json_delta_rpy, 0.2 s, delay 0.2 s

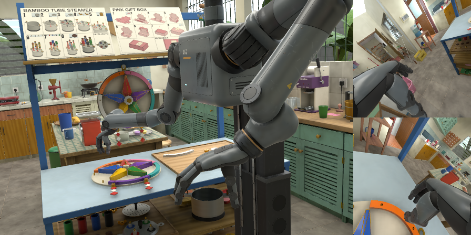R 322 -763 918, 0 -1 -100, 47 -88 1, 33, tips 17 22 123, 26 71 125, 6 71 125, -13 40 67. L 300 368 1083, 18 -10 -98, -86 47 -20, 96, tips 17 13 122, 29 -106 123, 6 -107 125, -18 -107 121. Base. Camera 602 953 1381, -38 -91 -18, -92 39 -7

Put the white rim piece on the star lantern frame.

{"right": {"position": {"x": -37.8, "y": 2.8, "z": 0.2}, "rotation": {"roll": 0.5, "pitch": 0.1, "yaw": -1.0}}}
